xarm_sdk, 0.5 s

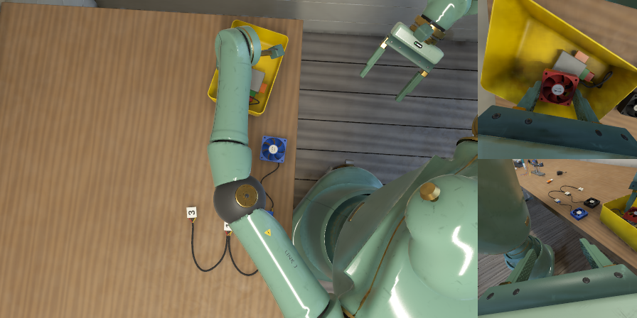R 314 -241 130, -4 85 -53, 99 9 8, 85. L 595 -77 52, 6 -5 -100, -59 81 -7, 59. Camera 402 140 1041, 6 -6 -100, -77 -63 -1
right.set_servo_cartesian([314.3, -241.0, 129.6, 171.7, -57.6, 102.4])
right.set_gripper_position(660)
left.set_servo_cartesian([595.3, -76.5, 52.5, -175.7, 1.2, -143.9])
left.set_gripper_position(457)

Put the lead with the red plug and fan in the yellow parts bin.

right.set_servo_cartesian([314.3, -241.0, 129.7, 171.7, -57.6, 102.3])
left.set_servo_cartesian([595.4, -76.0, 45.6, -175.7, 1.3, -143.9])
left.set_gripper_position(380)
